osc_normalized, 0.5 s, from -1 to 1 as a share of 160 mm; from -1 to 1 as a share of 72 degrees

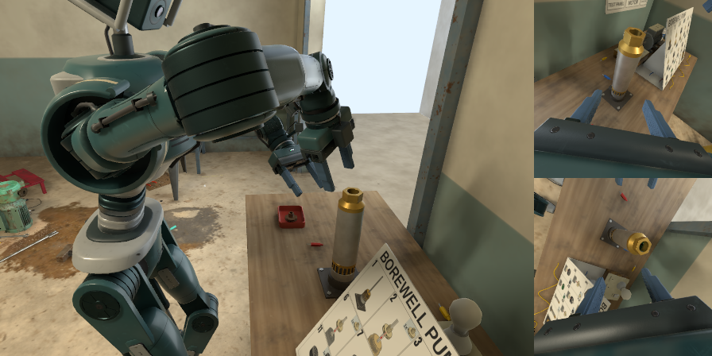R 448 -140 346, 35 12 -93, 66 67 34, 64. L 430 47 221, 45 -70 -55, -84 -54 0, 72. Base. Camera 268 -746 633, 6 90 -44, 100 -6 1

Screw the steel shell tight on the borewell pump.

done
